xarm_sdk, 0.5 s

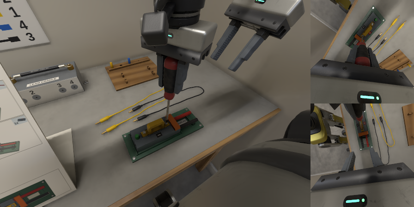R 269 -319 222, 3 47 -88, 100 -6 0, 44. L 288 -183 194, -1 0 -100, 91 41 -1, 29. Base. Head -30 47. Camera 109 -40 375, 59 -34 -73, -50 -86 0
right.set_servo_cartesian([269.0, -318.9, 221.7, 179.9, -28.0, 86.6])
right.set_gripper_position(343)
left.set_servo_cartesian([287.6, -182.9, 194.0, -179.7, 0.0, 113.9])
left.set_gripper_position(223)
base.move(0.0, 0.0, 0.0)
head.move(-30.3, 47.1)

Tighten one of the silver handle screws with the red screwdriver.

right.set_servo_cartesian([269.1, -318.9, 221.7, 179.9, -28.0, 86.6])
left.set_servo_cartesian([288.3, -181.2, 194.4, -179.9, -0.1, 179.9])
left.set_gripper_position(0)
base.move(-0.1, 0.0, 0.0)
head.move(-30.3, 47.0)
